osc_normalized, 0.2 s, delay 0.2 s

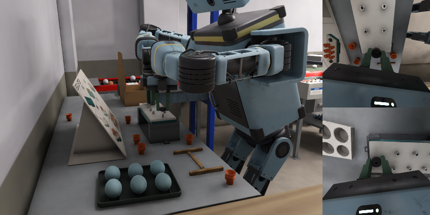R 369 -157 109, 0 1 -100, -25 97 0, 27. L 371 46 134, 0 -1 -100, -96 29 0, 25. Base. Camera 643 988 404, -26 -93 -27, -96 28 -2

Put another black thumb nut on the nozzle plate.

[0.000, 0.000, 0.000, 0.000, 0.000, 0.000, 0.62, -0.001, 0.000, -0.046, 0.000, 0.000, 0.000, 0.65, 0.000, 0.000, 0.000]
